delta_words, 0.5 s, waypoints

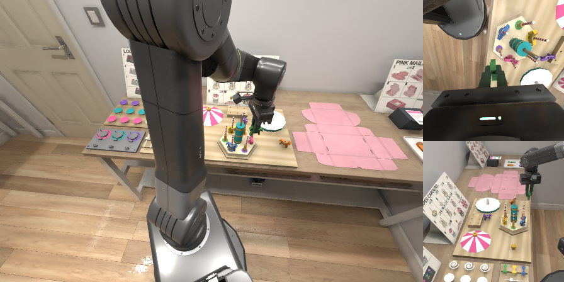R 168 460 446, 0 100 0, -15 0 99, 12. Camera 685, 0 77 64, 100 0 0

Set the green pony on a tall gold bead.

R left 69 up 3 away 21 ccw 42 close 3
